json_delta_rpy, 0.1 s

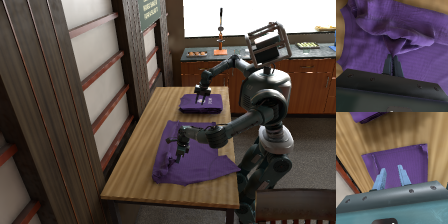R 414 -296 983, 26 0 -97, -97 -2 -26, 33. L 512 198 846, 26 1 -96, 1 -100 -1, 4. Base. Camera 296 1410 1811, 18 -87 -46, -98 -16 -7

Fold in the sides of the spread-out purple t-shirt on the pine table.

{"left": {"position": {"x": -6.3, "y": 0.0, "z": -1.1}, "rotation": {"roll": 0.0, "pitch": -0.7, "yaw": 0.0}, "grip": 0.00}}
